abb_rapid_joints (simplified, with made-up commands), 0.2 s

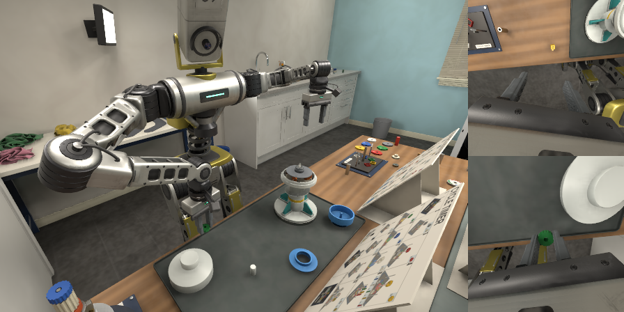R joints 82 50 -123 136 -124 67 -91, 248 -174 64, 0 1 -100, 10 -99 -1, 27. L joints 99 105 -85 132 -83 102 9, 251 402 276, 1 0 -100, -32 -95 -1, 70. Torso joints 457. Base. Camera 728 -448 578, -69 58 -44, 66 75 -3
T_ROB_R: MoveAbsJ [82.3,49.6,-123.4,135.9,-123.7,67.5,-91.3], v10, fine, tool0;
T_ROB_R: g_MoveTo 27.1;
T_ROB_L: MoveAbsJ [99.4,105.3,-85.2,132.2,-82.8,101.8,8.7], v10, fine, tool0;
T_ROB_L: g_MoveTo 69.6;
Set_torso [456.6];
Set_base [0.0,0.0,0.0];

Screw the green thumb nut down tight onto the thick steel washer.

T_ROB_R: MoveAbsJ [87.4,44.3,-118.2,137.1,-113.8,71.3,-93.6], v300, fine, tool0;
T_ROB_R: g_MoveTo 0.0;
T_ROB_L: MoveAbsJ [99.4,105.3,-85.2,132.1,-82.8,101.7,8.6], v10, fine, tool0;
Set_base [-0.2,0.0,0.0];
